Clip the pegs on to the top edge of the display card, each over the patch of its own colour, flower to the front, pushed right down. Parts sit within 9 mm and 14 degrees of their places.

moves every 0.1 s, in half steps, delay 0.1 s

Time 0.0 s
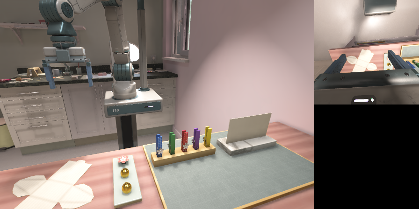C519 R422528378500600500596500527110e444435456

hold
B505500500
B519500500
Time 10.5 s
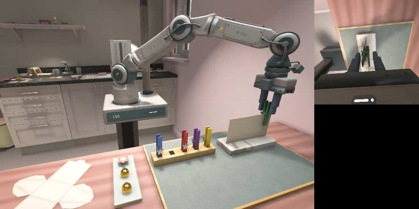C519 R598552376500600500528500404032e526478423

R499476499
R492458497500500500508
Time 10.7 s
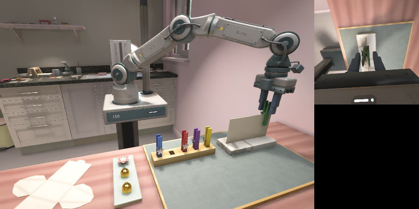C519 R598552376500600500528500404032e525478423

R476446494
R451454487
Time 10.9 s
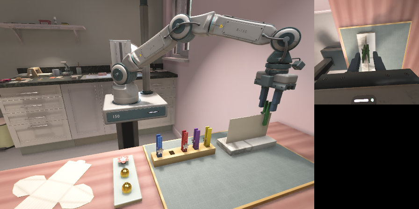C519 R598548376500600500528500404040e525477423

R424482482
R406508477
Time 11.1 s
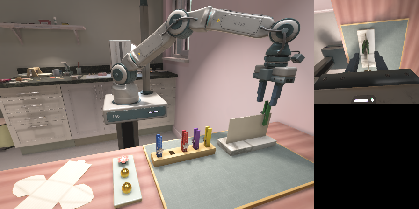C519 R594543375500600500528500404040e521472424

R401524476
R401530476
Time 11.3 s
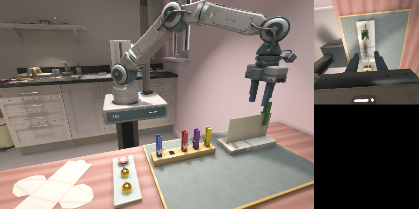C519 R584543373500600500528500404040e516465424

R402532478
R404532476
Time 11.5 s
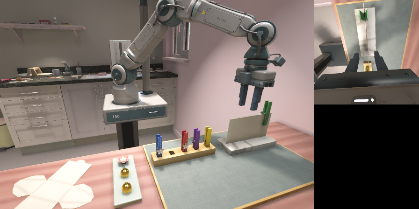C519 R574546370500600500528500404040e510460424

R404532476
R404530476
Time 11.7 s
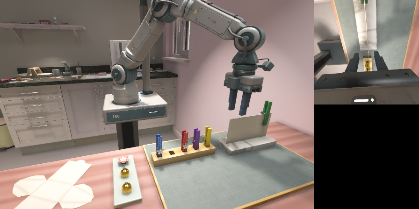C519 R564550368500600500528500404040e505457424

R406528477
R420524480
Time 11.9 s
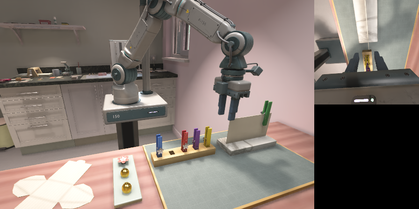C519 R554553366500600500528500404040e501454423

R443520487
R466512493
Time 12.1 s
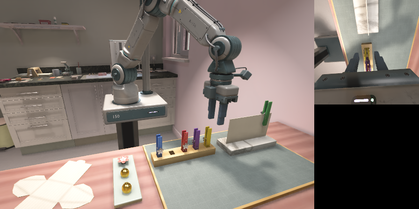C519 R545556363500600500528500404040e498452422

hold
hold
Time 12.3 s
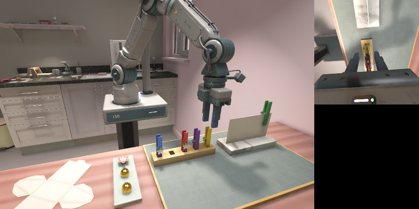C519 R541558363500600500528500404040e496452421

hold
R500500500
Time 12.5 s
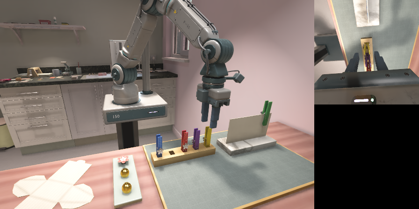C519 R541558363500600500528500404040e496452421

R500508500
R501522499
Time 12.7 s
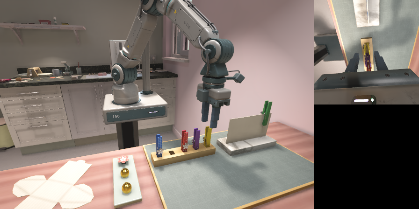C519 R541558363500600500528500404040e496452421

R501538499500500500497
R500546500
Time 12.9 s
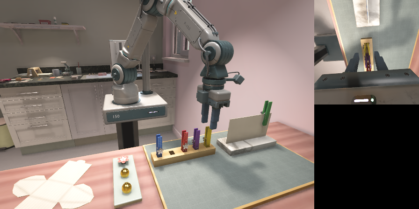C519 R541560362500600500528500404040e497452421

R500544500500500500497
R500532500
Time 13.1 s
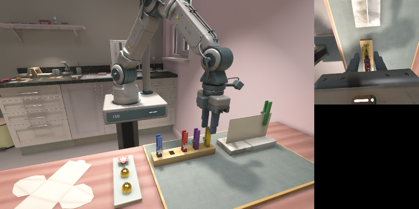C519 R541564362500600500528500404037e499454419

R500520500500500500497
R499510501
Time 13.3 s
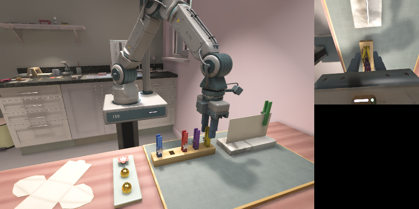C519 R541568362500600500528500404034e500456418

R500502500500502500497
R500500500
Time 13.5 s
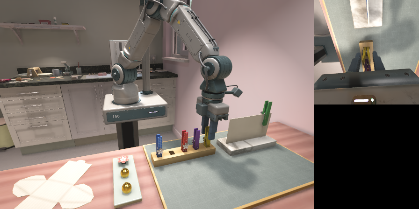C519 R541569362500600500528500404031e500456418

R500500500500500500497
hold
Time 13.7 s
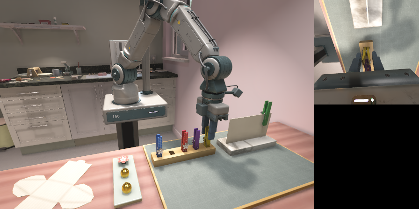C519 R541569362500600500527500404028e500456417

R499498499500500500497
hold
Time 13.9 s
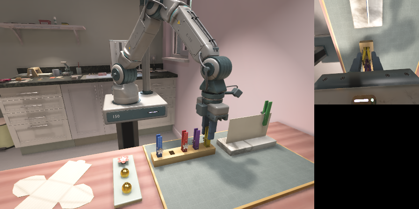C519 R541569362500600500528500404025e500456417

R500500500500500500497
hold
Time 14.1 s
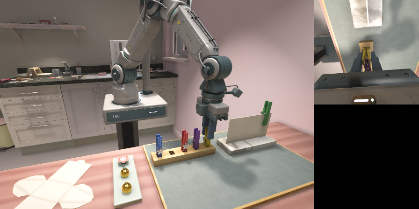C519 R541569362500600500528500404022e500456417

R500500500500500500497
hold
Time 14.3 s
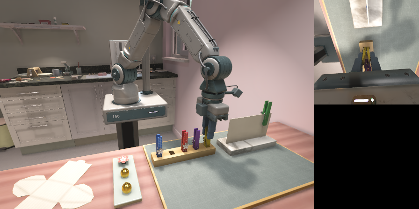C519 R541569362500600500528500404019e500456417

hold
hold
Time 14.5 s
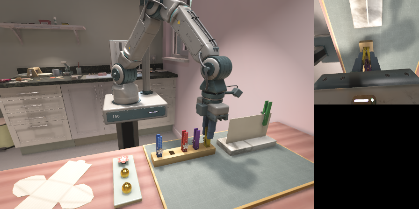C519 R541569362500600500528500404017e500456417

R500484500
R500462500
R500432500
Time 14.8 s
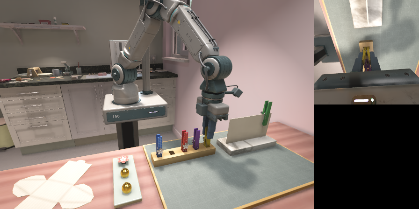C519 R541568362500600500528500404017e500456418

R499410501
R501394501
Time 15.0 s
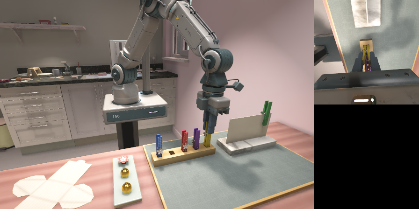C519 R541562362500600500528500404017e498453420

R507390502
R529400506
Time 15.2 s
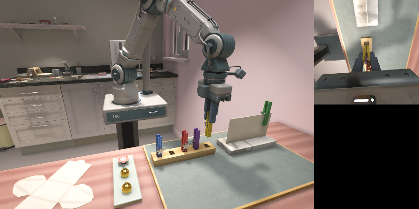C519 R541551362500600500528500404017e495450423

R556418511
R585452520
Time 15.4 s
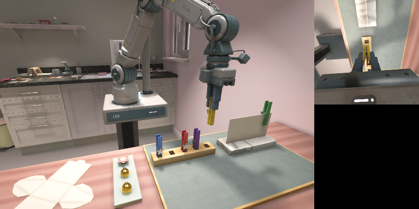C519 R543540363500600500527500404017e493448426

R603482525
R613502527
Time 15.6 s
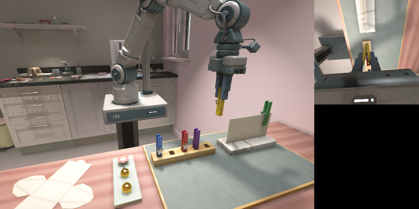C519 R551534365500600500527500404017e495449427

R613508527
R610510527
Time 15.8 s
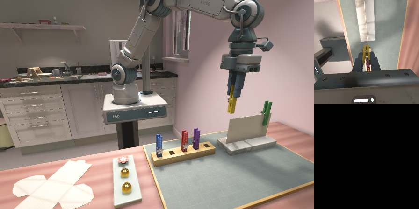C519 R563534367499600500528500404017e502453426

R603510525
R582510520
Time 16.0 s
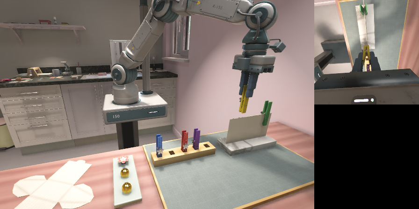C519 R574535370499600500528500404017e509459425

R557506513
R528502507
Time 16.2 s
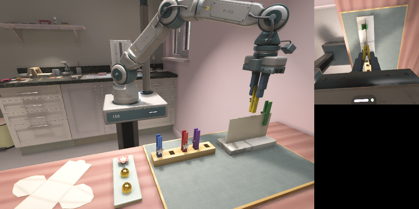C519 R584536372499600500527500404017e515464424

hold
hold
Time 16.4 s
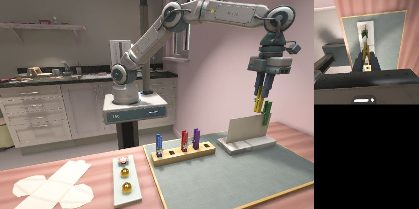C519 R588536373499600500527500404017e517467424

hold
hold
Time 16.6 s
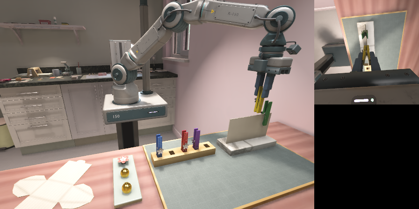C519 R588536373500600500527500404017e517467424

hold
R500506500
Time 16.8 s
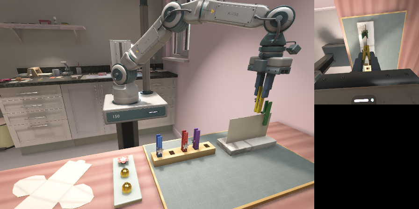C519 R588536373500600500527500404017e517467424

R500512500
R500518500500498500500
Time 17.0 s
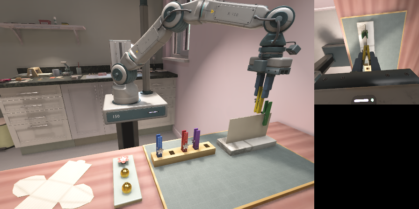C519 R588537373500600500527500404017e517467424

R500522500
R499530499
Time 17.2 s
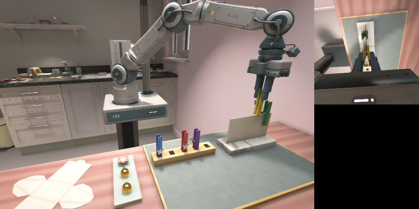C519 R588539373500600500528500404017e517467424

R500540500
R499548499
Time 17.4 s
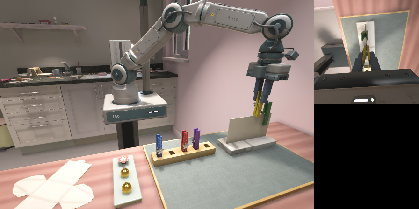C519 R588542373500600500528500404017e518468424

R500552500
R500540500
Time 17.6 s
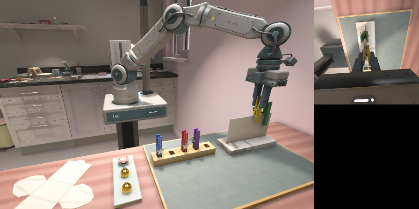C519 R588547373500600500528500404017e519469424

R500528500
R499514499
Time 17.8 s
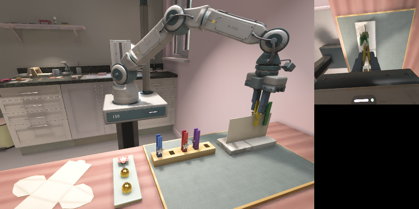C519 R588551373500600500528500404017e519470423

R499506499500500500497
R499504499500500500496
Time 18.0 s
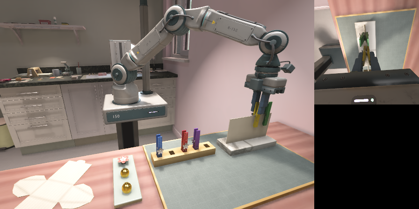C519 R588551373500600500528500404017e520470423

R499504499500500500508
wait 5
R499504499500500500515
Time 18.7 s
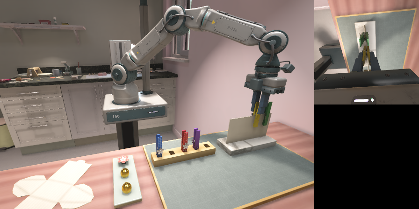C519 R588551373500600500528500404017e519470423

hold
hold
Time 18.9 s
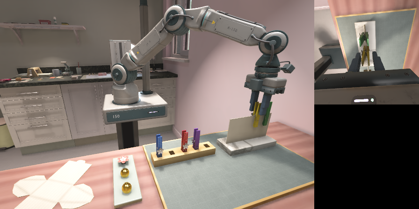C519 R588552373500600500528500404032e519470423

hold
R500488500
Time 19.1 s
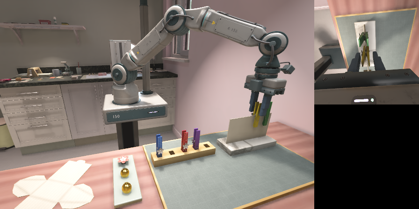C519 R588552373500600500528500404032e519470423

R500470500
R486454496500500500508
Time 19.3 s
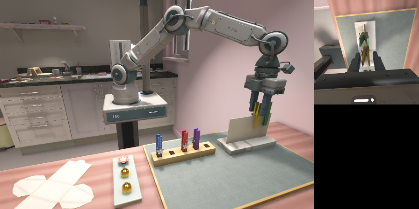C519 R588551373500600500528500404032e519470423

R462446491
R430460482
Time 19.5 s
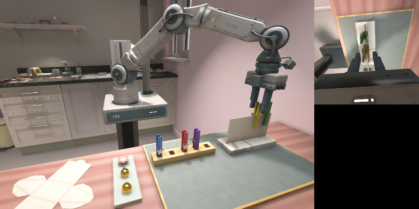C519 R587547373500600500528500404039e518468424

R406488477
R392514473e438450494
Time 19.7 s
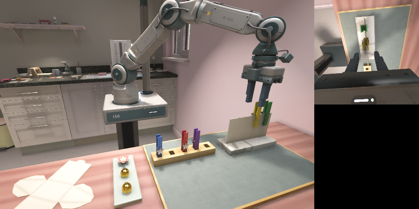C519 R580542371500600500528500404040e513463424

R388526471
R388530471
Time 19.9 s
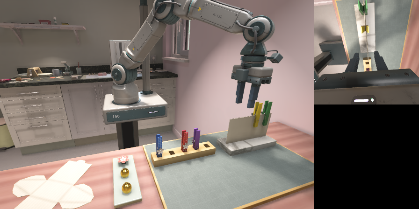C519 R569544369500600500528500404040e507458424

R388530471
R390530470
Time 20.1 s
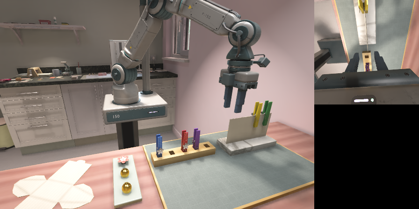C519 R558547366500600500528500404040e501454423

R390530470
R391530472
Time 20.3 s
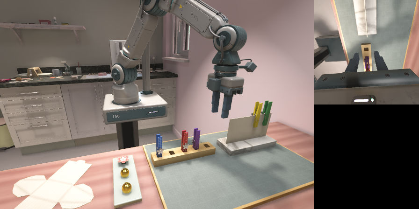C519 R546550363500600500528500404040e496451422

R392530473
R406526477
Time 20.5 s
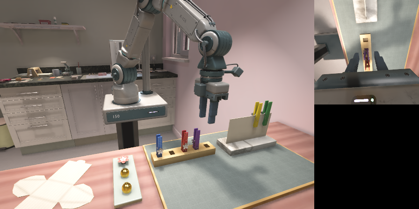C519 R535553360500600500528500404040e492449421

R430518482
R458510489
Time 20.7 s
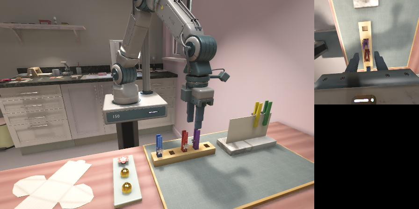C519 R525556357500600500528500404040e488448420

hold
R497502500
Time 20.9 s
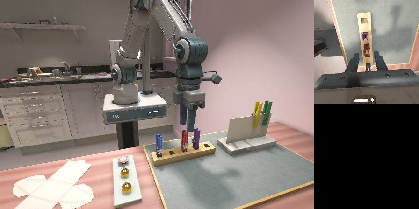C519 R520557356500600500528500404040e486448419

hold
R500500500
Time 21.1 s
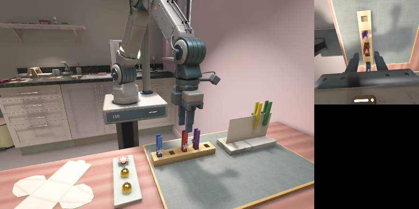C519 R519558356500600500528500404040e486448419

R500508500500502500500
R500522500
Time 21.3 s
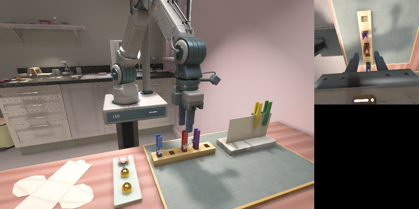C519 R519558356500600500529500404040e486448419

R501538501500500500497
R500546500500500500496
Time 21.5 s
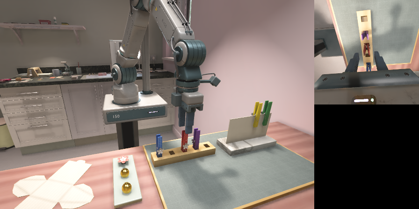C519 R519560356500600500528500404040e487448418

R499544501
R499534501500500500497
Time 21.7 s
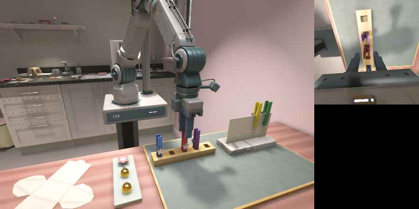C519 R519564356500600500528500404036e488450416

R500520500
R500508500500500500497
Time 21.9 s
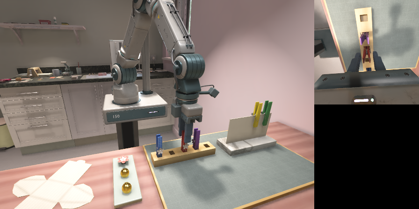C519 R519568356500600500528500404033e490452415

R500502500
R500500500499500499497
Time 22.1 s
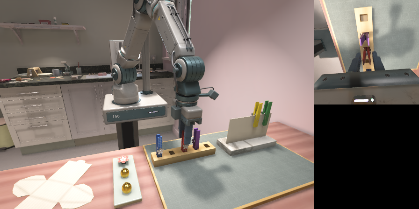C519 R519569356500600500528500404030e490452414

hold
R500500500500500500497
